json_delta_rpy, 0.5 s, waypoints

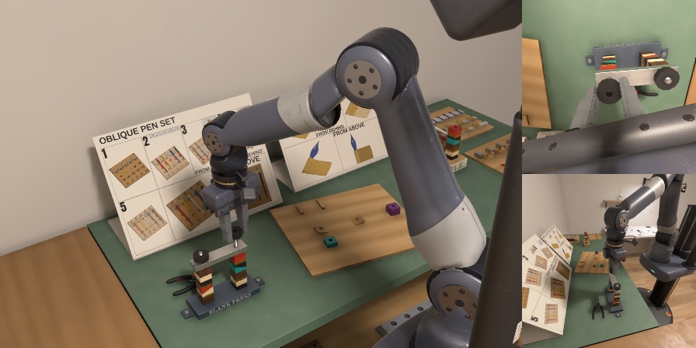R 505 137 163, 0 -1 -100, -7 100 -1, 30. Base. Camera -283 668 876, 68 -52 -52, -63 -78 -4

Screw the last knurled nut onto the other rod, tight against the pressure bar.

{"arm": {"position": {"x": -0.7, "y": -0.6, "z": -6.9}, "grip": 0.00}, "base": {"forward": 0.1, "left": 0.1, "turn_left": 0.0}}
